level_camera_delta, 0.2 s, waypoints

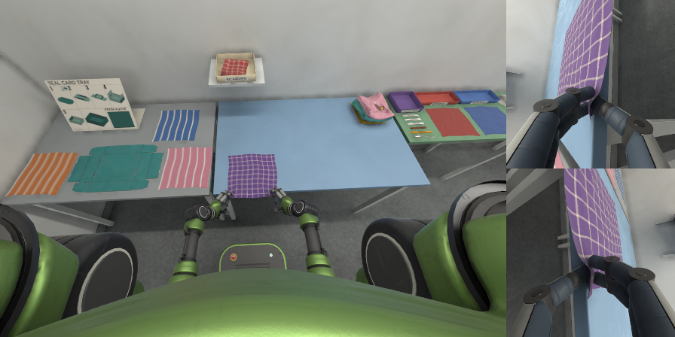R 107 899 342, -54 39 75, -1 -89 45, 0, tips 0 -6 143, 12 6 145, -12 7 145. L -127 900 327, 49 39 78, 1 89 -45, 0, tips 0 7 147, 12 -3 147, -12 -5 148. Base. Camera 1673, 0 88 48, 100 0 0

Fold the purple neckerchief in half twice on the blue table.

R500491501501500500501t500501500i500498499m500499500 L500490503502500500500t500483491i500512495m500514493 B500500500
